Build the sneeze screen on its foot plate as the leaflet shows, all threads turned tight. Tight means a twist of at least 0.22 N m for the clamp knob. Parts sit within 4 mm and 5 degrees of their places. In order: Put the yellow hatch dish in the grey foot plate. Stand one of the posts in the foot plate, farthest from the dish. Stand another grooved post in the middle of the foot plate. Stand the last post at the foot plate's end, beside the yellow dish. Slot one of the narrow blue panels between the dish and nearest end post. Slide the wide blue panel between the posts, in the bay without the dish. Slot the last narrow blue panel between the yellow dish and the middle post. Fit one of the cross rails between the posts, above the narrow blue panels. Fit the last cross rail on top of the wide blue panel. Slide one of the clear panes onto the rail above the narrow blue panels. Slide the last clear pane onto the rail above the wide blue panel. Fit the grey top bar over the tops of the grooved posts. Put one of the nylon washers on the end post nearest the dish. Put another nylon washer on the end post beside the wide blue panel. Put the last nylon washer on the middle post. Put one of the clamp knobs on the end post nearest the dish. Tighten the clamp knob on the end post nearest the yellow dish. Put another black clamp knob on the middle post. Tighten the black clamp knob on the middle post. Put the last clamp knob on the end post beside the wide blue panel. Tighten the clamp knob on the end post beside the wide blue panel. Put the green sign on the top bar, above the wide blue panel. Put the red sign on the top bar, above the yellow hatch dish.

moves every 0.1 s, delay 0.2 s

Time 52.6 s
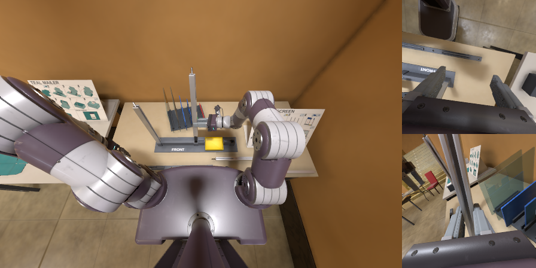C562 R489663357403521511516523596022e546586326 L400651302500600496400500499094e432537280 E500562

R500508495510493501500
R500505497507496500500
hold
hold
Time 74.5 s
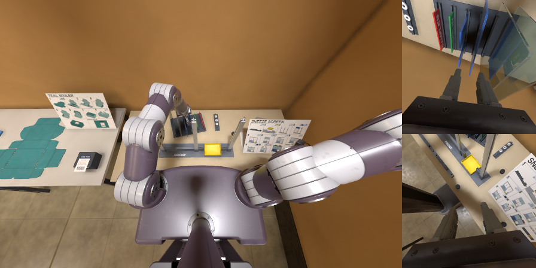C562 R593656301457587525546497589050e582548275 L469696402493586551402505479034e465588336 E500562

hold
hold
R499499500 L498500500
hold
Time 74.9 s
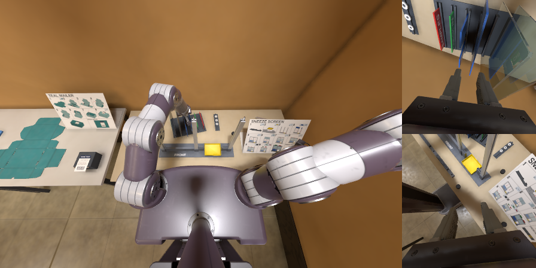C562 R593656301457587525546497589050e582548275 L470696402494586551402505479034e466588337 E500562

R498499499 L498499499
hold
hold
hold
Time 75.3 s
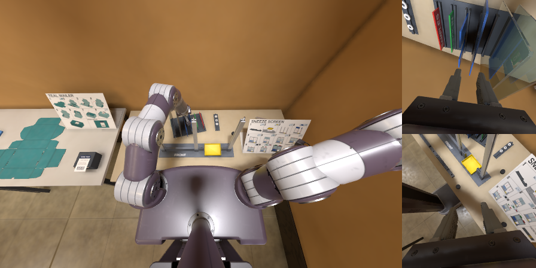C562 R593656301457587525546497589050e582548275 L469696402494586551402505479034e465588336 E500562

B504500500
B515499500
B530499501
B541499501
B543498501
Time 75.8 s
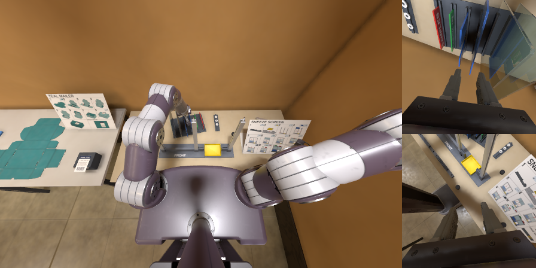C561 R593656302457587525546497589050e582548278 L469696403494585552402505479034e465588339 E500562

B539498500
B528499500
hold
hold
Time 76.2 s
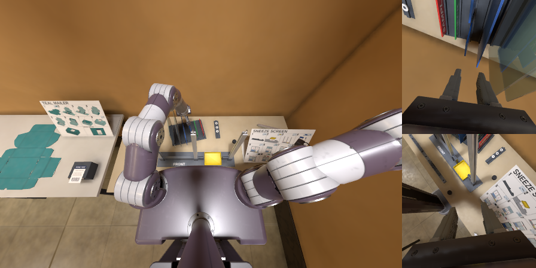C562 R593657300457587524546498589050e582548273 L469697401494586551402505479034e465588334 E500562

hold
hold
hold
hold
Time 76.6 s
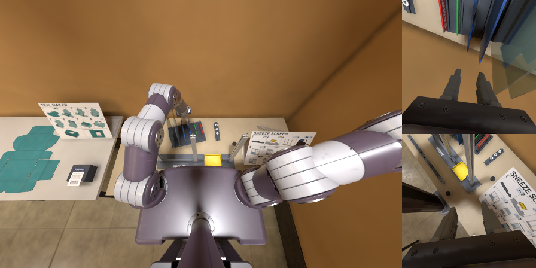C562 R593656300457587525546497589050e582548276 L469695402494585552402505479034e465587337 E500562

hold
hold
hold
hold
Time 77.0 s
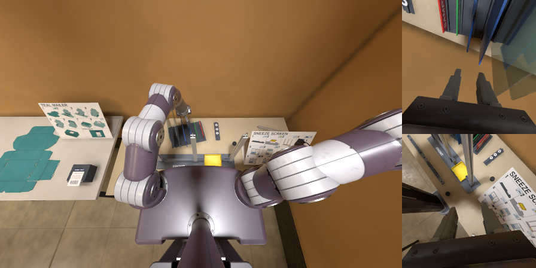C562 R593656301457587525546497589050e582548275 L469696402494586551402505479034e465588336 E500562

L503505493500499501500
L507512488500499503500
L509514485501498503500
L509512485501498503500
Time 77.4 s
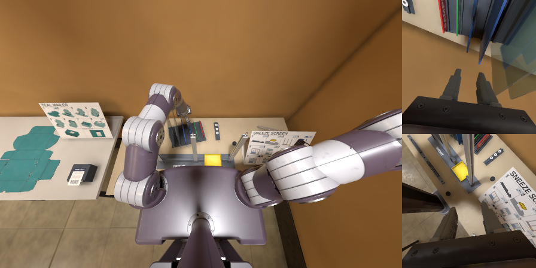C562 R593656301457587525546497589050e582548276 L470697402493586551402505479034e466589337 E500562

L505507489
hold
hold
hold
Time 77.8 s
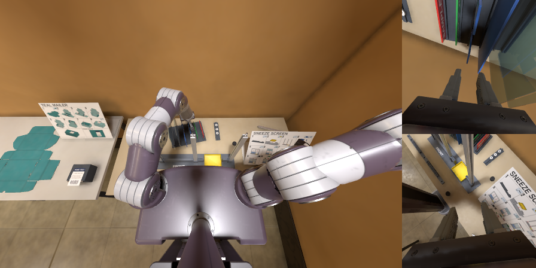C562 R592656301457587525546497589050e582548275 L473702396488585552403501477034e471592335 E500562

L500506502
L501512505500501500500
L500519507
L499523508
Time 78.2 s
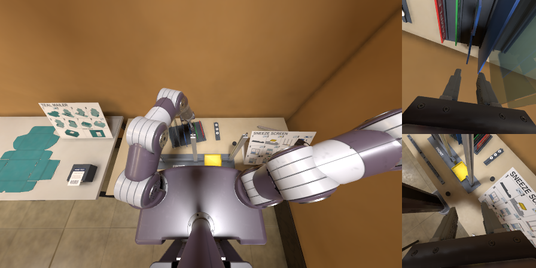C562 R593656301457587525546497589050e582548276 L474703397488585552403501477034e471593335 E500562

L499526508
L498526507
L498522506
L498518504
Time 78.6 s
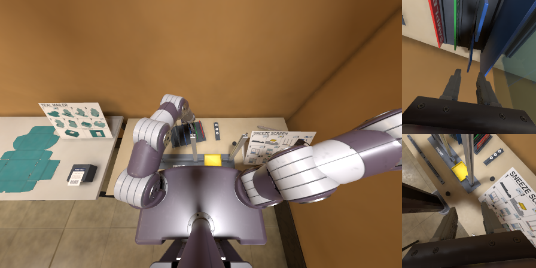C562 R593656301457587525546497589050e582548275 L474714400488585552403500477034e471604338 E500562

L498513503
L499508502
hold
hold
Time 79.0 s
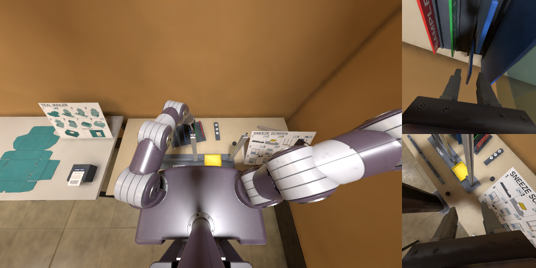C562 R593656301457587525546497589050e582548275 L473722402489585552403500478034e471613339 E500562

L499499499
L499499499500500500466
L499500499
hold
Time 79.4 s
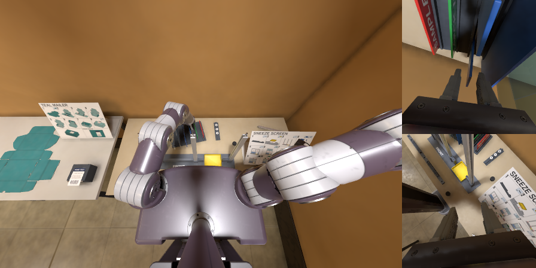C562 R593656301457587525546497589050e582548275 L473723403489585552403501478034e471614339 E500562

hold
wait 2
L499491499
L499481499
L499472499
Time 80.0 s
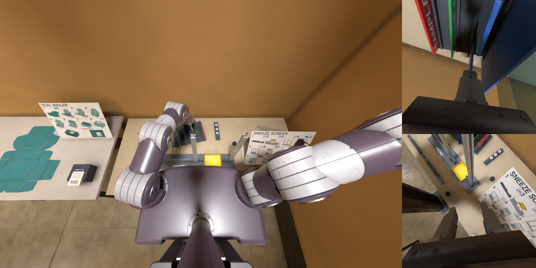C562 R593656301457587525546497589050e582548275 L473723403489585552403501478004e471615339 E500562

L499466498500501500500
L503465496501503500500
L508464493502506500500
L513466489503511500500
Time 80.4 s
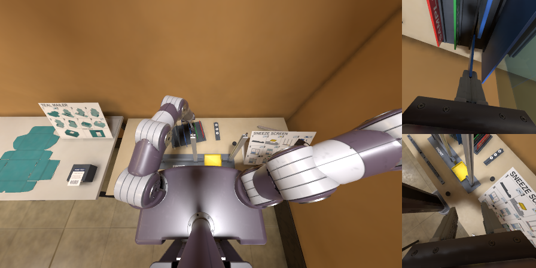C562 R593656301457587525546497589050e582548275 L473713403489585552402501478004e470604339 E500562

L518469485505514499500
L520471482505516498500
Re501500500 L520471481505517498500e494482469
L520470480505518498500
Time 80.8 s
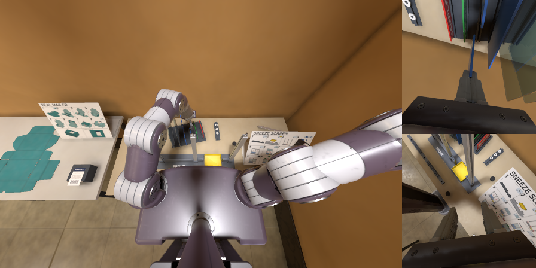C562 R593656301457587525546497589050e582548275 L478700399496583556400501490004e471591332 E500562

L520469479505518499500
L521468480504518499500
L522468481503519498500
L522467482503519498500
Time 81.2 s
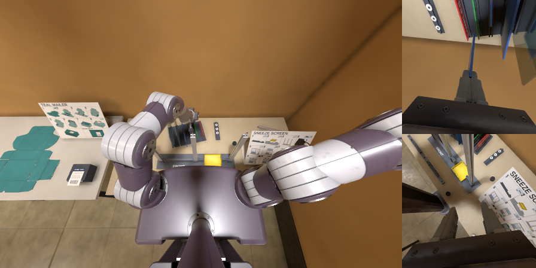C562 R593656301457587525546497589050e582548276 L488685390514577562402503519004e468582319 E500562

L523466482502519498500
L523466483501519499500
L523466484501519500500
L523466482501519500500
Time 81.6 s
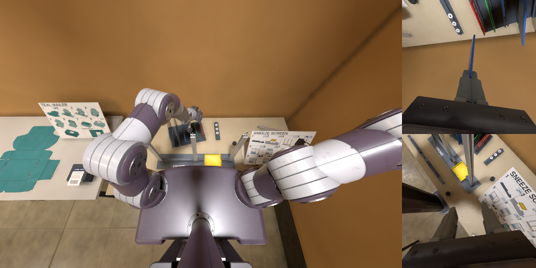C562 R593656301457587525546497589050e582548276 L498670382532574559411503545004e466570312 E500562

L523465480502519500500
L523466478502518501500
L525466476502519501500
L526466473502519500500
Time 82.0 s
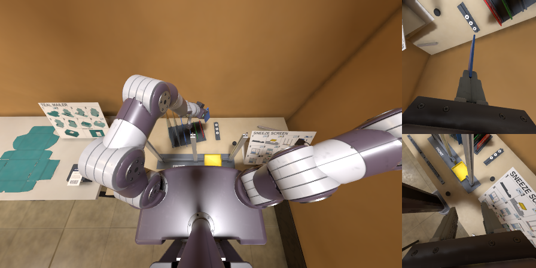C562 R593656301457587525546497589050e582548276 L508656375547573550427501568004e466557308 E500562

L528465470501519500500
L528465469500519501500
L528464468499519502500
L527464468498518502500
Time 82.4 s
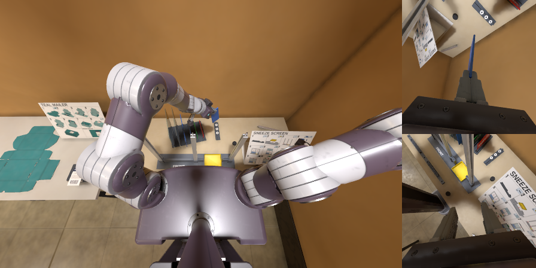C562 R593656301457587525546497589050e582548276 L519641364557573538447497585004e467546302 E500562

L526463469498517502500
L525462470498517504500
L524462471498517505500
L524461472497516506500
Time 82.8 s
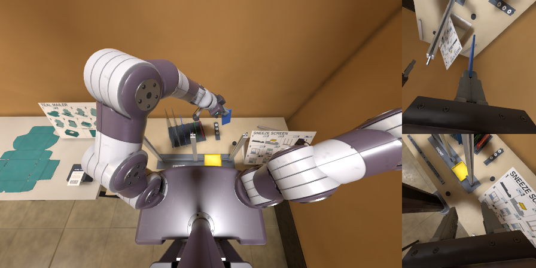C562 R593656301457587525546497589050e582548276 L530627352562575523469497595004e468536294 E500562

L522462475497513507500
L517467480498510507500
L512475485498507506500
L506486492499504503500
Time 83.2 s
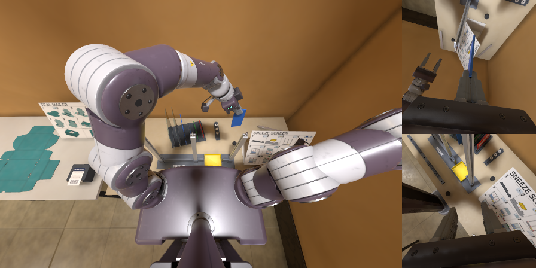C562 R592656301457587525546497589050e582548276 L542609338558581505493499600004e469532288 E500562

hold
hold
L499499500500500500500
hold
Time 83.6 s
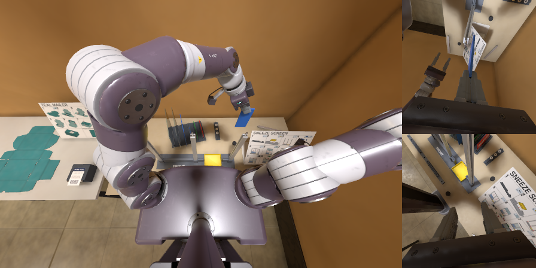C562 R592656301457587525546497589050e582547276 L545603334553585500500500600004e470531287 E500562

hold
hold
hold
L499505498
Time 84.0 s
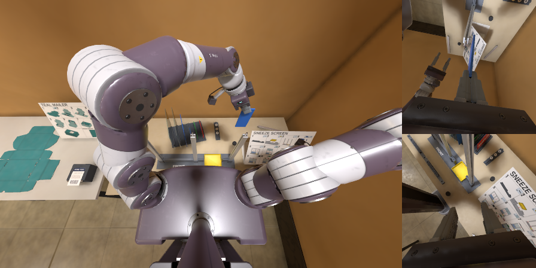C562 R592656301457587525546497589050e582548276 L545603334553585500500500600004e470531287 E500562

L499512495
L499516492
L500516490501500500500
L500513488
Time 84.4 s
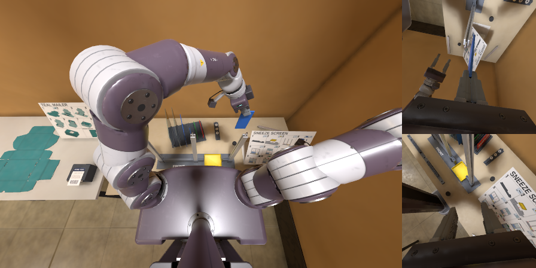C562 R592656301457587525546497589050e582547276 L546606333553585500500500600004e471531287 E500562

L500510489
L499507492
L499505496
hold
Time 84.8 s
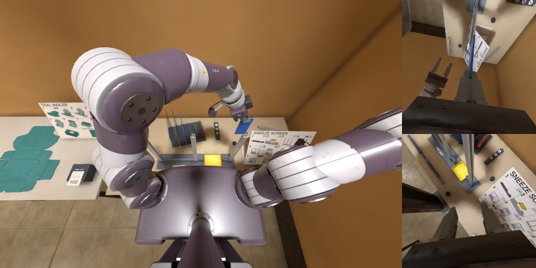C562 R592656301457587525546497589050e582548276 L546612329553585501500499600004e471532286 E500562

hold
hold
L498500499
hold
hold
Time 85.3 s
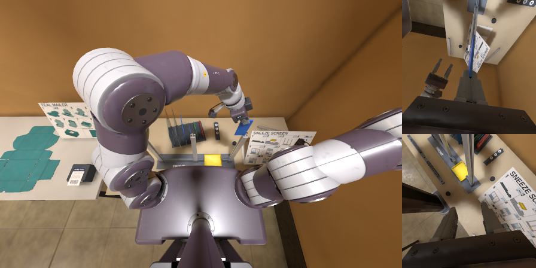C562 R592656301457587525546497589050e582547276 L546613328553585501500499600004e472532286 E500562

L499501499
L499503499500501500500
L499506500
L498507500
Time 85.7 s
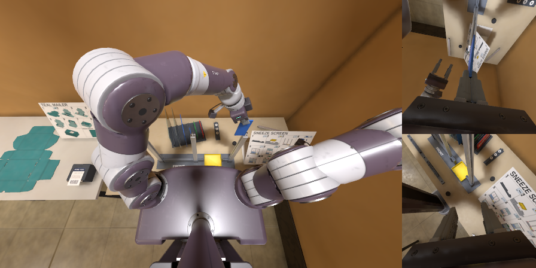C562 R592656301457587525546497589050e582547276 L546613328553585501500499600004e472532286 E500562

L498507500
L499505499
hold
L498500499
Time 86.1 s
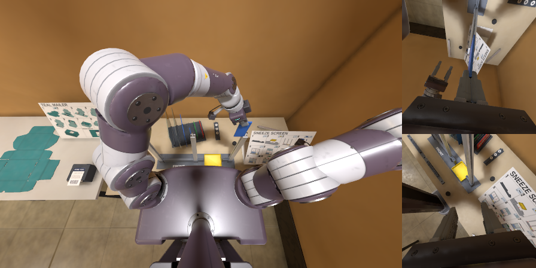C562 R592656301457587525546497589050e582547276 L546617328553585500501499600004e473533287 E500562

hold
hold
L499510499
L499521499
L499531500
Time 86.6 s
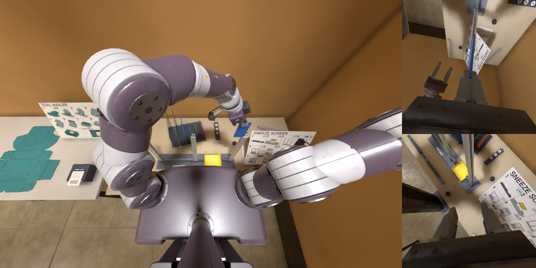C562 R592656301457587525546497589050e582547276 L546618328553585500501499600004e473533287 E500562

L498537500
L498541499
L498542499
L498542499
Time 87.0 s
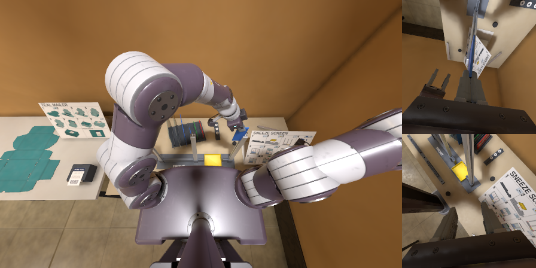C562 R592656301457587525546497589050e582547276 L546631328553585500501499600004e478537292 E500562

L498542499
L499542499501500499500
L499542500
L498542500
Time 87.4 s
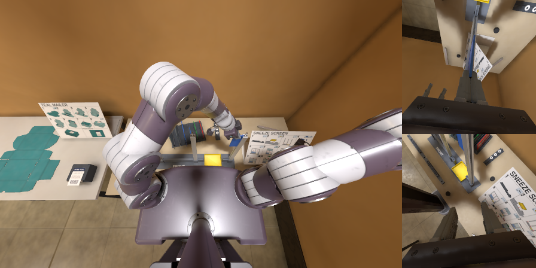C562 R592656301457587525546497589050e582547276 L546650328553585500501499600004e485546299 E500562

L498543499
L499542499
L499542499
L499542499
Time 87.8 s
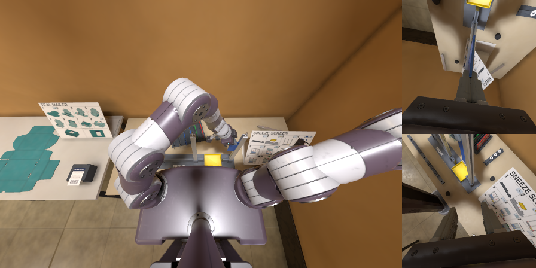C562 R592656301457587525546497589050e582547276 L546669328553585500502499600004e491560305 E500562

L500541500
L500540500
L500537499
L500531499
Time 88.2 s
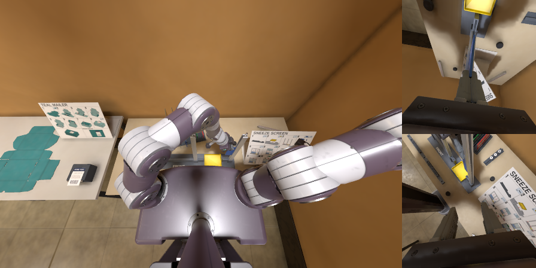C562 R592656301457587525546497589050e582547276 L546688328553585500502499600004e495576309 E500562

L500524499
Re502500500 L499517500e498519497
L499511499
L499504499
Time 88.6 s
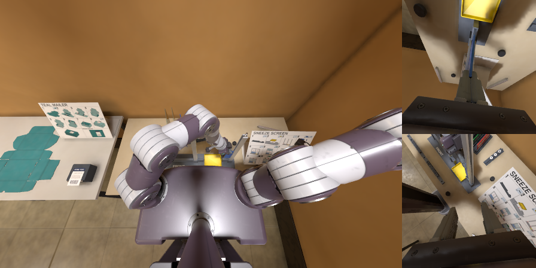C562 R592656301457587525546497589050e581547276 L546703328553585500502499600004e497589311 E500562

hold
hold
L499501500
L499503500
L500505499
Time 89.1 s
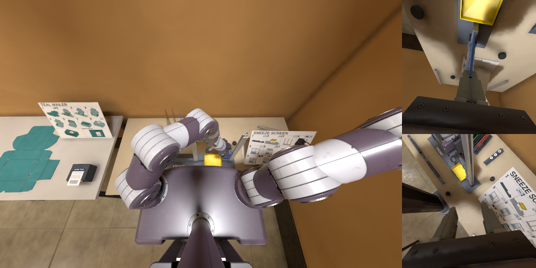C562 R592655301457587525546497589050e582547276 L546705328553585500501499600004e497592310 E500562

L500507499
L499507500
L499507500
L499507499
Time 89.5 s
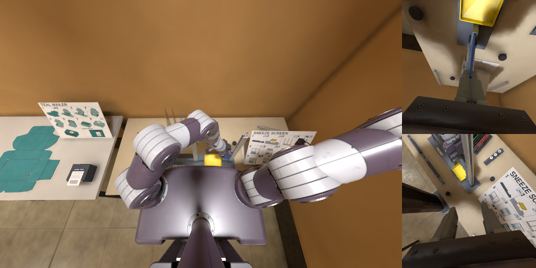C562 R592655301457587525546497589050e582547276 L547708328553585500501499600004e497595310 E500562

L499505499
L499503499
hold
hold
